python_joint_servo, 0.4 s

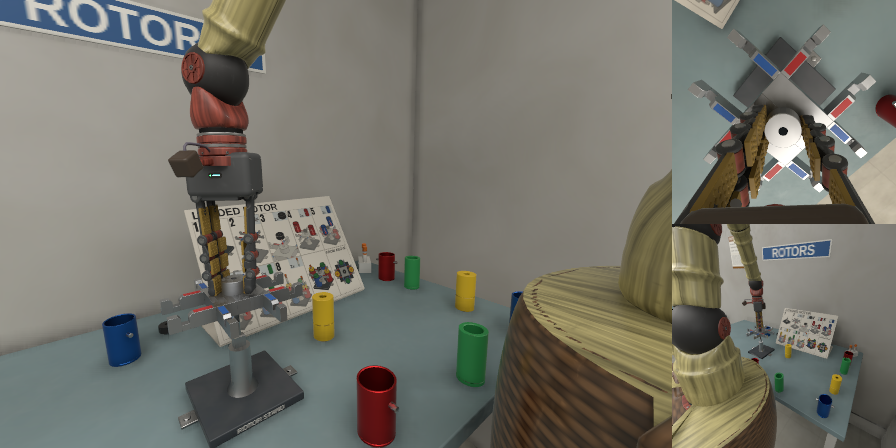R joints -45 15 24 102 0 38 76, 407 372 194, 0 0 -100, -52 -85 0, 34. Torso joints 280. Base. Camera -45 396 349, 91 -38 -18, -39 -92 -2
arm.servo_j([-0.779, 0.267, 0.424, 1.780, -0.002, 0.664, 1.329])
arm.gripper.move(0.034)
torso.move(0.280)
base.move(0.000, 0.000, 0.000)

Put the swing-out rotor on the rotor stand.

arm.servo_j([-0.781, 0.274, 0.430, 1.779, -0.002, 0.652, 1.314])
arm.gripper.move(0.022)
